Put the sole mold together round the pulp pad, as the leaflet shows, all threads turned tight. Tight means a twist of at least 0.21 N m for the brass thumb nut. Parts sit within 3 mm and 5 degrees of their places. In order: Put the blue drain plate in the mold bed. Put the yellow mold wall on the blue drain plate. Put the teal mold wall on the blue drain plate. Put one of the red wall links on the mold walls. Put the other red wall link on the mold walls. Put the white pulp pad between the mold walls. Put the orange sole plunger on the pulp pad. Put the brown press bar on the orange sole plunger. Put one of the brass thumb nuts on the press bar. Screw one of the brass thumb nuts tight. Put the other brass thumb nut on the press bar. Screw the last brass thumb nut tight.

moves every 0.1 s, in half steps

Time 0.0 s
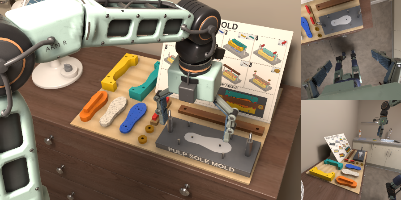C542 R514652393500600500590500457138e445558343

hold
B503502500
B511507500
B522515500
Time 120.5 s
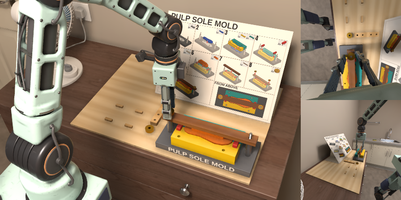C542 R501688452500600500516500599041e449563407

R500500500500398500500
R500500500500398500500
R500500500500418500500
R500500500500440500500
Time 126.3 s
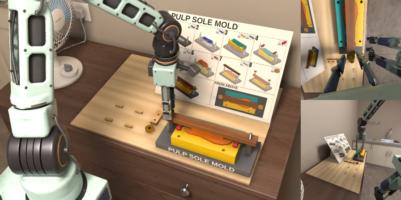C542 R501689452500600500487500401041e438566420

R500500500500398500500
R500500500500398500500
R500500502500396500500
R500498500502394500500
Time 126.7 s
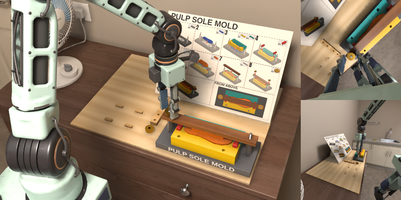C542 R501689452500600500560500420041e442564416

R500500498502396500500
R500500500500396500500
R500500500500398500500
R500500500500396500500
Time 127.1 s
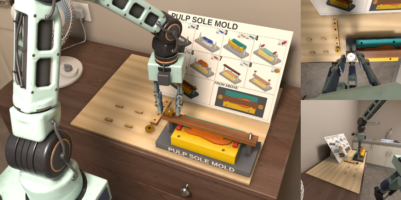C542 R501689452500600500597500476041e445563412

R500500500500396500500e507498493
R500500500500396500500
R498500500500396500500
R500500500502398500500
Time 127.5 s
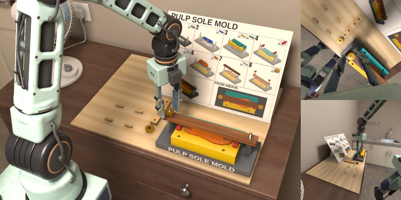C542 R501689452500600500581500559041e447563410

R500500500502396500500
R500500500500396500500
R500500500500396500500
R500500500500394500500
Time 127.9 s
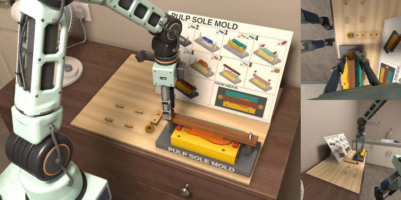C542 R501689452500600500515500599041e450563407

R500500500500398500500
R500500500500402500500
R500500500502418500500
R500500500502442500500
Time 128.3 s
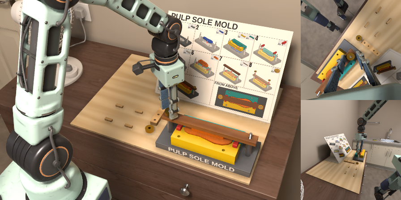C542 R501689452500600501451500587041e452563405

R500500500500468500500
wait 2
R500500500500500500500
hold
R500500500500504500478
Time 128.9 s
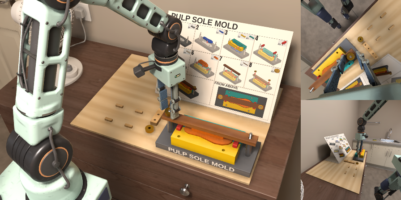C542 R501689452500600500443500582041e452563405

R500500500500524500500
R500500498500548500500
R500500498500576500500e488500510
R498500500500600500500
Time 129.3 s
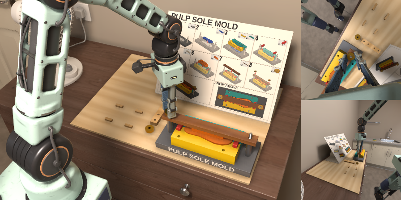C542 R501689452500600500474500597027e451563406

R500500498500610500500
R500500498500612502500
R500500498498612502500
R498500498498612500500
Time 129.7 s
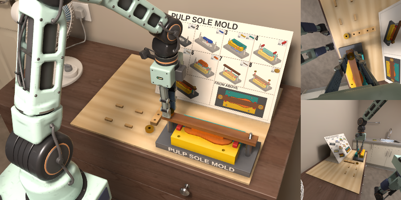C542 R501689452500600501553499585027e449563408

R497500496498612500500
R497500496498610500500
R497500496498612502500
R497500496498612502500e485504519
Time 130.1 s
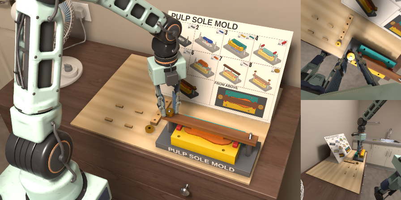C542 R501689452500600501599500517027e446563410

R497500496498612502500
R497500496498610502500
R497500496498612502500
R497500496498610502500
